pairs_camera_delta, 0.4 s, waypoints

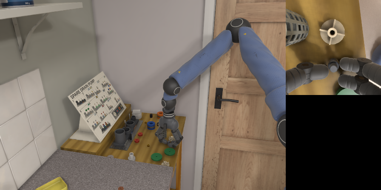R 143 277 1308, 3 92 40, 86 18 -48, 16, tips 0 -19 158, 15 19 160, -15 19 160. Base. Camera 795, -4 -91 -40

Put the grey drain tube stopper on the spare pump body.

position x=+0 y=+0 z=-1 grip=-9 thumb thumb_x=+0 thumb_y=+2 thumb_z=+0 index index_x=+0 index_y=-4 index_z=+0 middle middle_x=+0 middle_y=-8 middle_z=+0 | base forward=+0 left=+0 turn_left=+0.0
